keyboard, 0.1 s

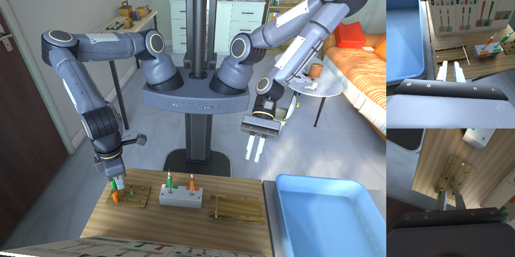R -220 552 434, 0 100 0, 42 0 -91, 19. L 180 494 482, -29 64 -71, -93 0 37, 15. Base. Camera 1401, 0 62 78, 100 0 0

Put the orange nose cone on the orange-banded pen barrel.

R> f7 w1 q1
